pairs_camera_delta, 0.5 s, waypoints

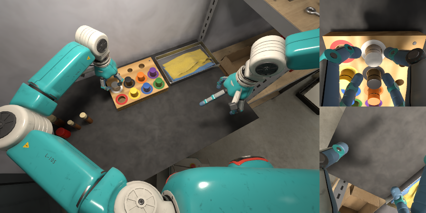R 235 -27 537, -4 40 92, -28 -88 37, 92, tips 0 -53 123, 96 0 108, 0 52 123, -96 0 109. L -202 -106 635, -3 40 92, -95 -31 11, 48, tips 0 31 123, 31 0 123, 0 -31 123, -31 0 123. Base. Camera 642, 4 -40 -91

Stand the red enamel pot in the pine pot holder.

R: position x=+0 y=+0 z=+0 grip=+1 thumb thumb_x=+0 thumb_y=+0 thumb_z=+0 index index_x=+0 index_y=+0 index_z=+0 middle middle_x=+0 middle_y=+0 middle_z=+0 ring ring_x=-1 ring_y=+0 ring_z=-1 | L: position x=-102 y=+100 z=-66 rotation rx=+0.2 ry=-1.6 rz=-4.6 grip=+1 thumb thumb_x=+0 thumb_y=+0 thumb_z=+0 index index_x=+0 index_y=+0 index_z=+0 middle middle_x=+0 middle_y=+0 middle_z=+0 ring ring_x=+0 ring_y=+0 ring_z=-1 | base forward=+0 left=+0 turn_left=+0.0
